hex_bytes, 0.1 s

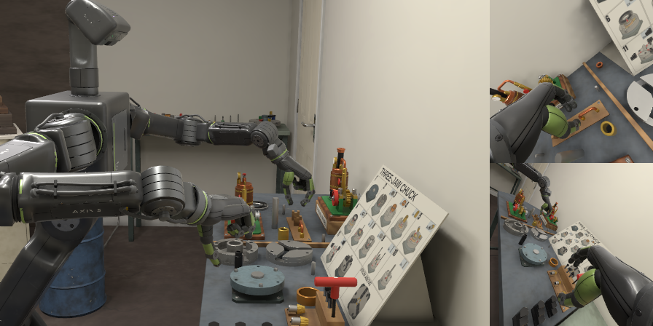R -16 345 908, 27 91 31, 59 -41 69, 66, tips 15 6 124, 24 87 125, 7 87 125, -10 40 66, -21 39 59. L 167 436 1523, -1 100 0, -100 -1 -2, 22, tips 15 -28 124, 23 -65 125, 6 -66 126, -10 -40 66, -21 -39 59. Base. Camera 546, 1 21 98, 100 -3 0

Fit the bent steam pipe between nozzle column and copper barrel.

7FE7FB7FF8008008004F680080080080080080080080080080080080080080080081C7CC85F800800800C58800800800800800800800800800800800800800800800800800800
